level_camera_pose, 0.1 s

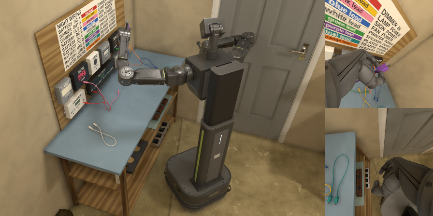R 281 1176 1987, -70 71 -1, 58 58 57, 12, tips 14 22 91, 14 57 92, 5 36 62, -8 34 55, -18 33 50. L -213 854 1872, 48 23 85, 88 -16 -46, 5, tips 15 -26 91, 15 -51 92, 5 -37 53, -8 -36 47, -18 -35 43. Base. Camera 2120, 2 64 77, 100 -3 0
R570794747430571499558558557012t500500500i500500500m500500500r500500500l500500500 L447713718548523585588484454005t500500500i500500500m500500500r500500500l500500500 B500500500

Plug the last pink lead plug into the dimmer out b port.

Rm500500499l500500499 L447713718548523585588484454000t503477484i505523481r500501500 B488487558
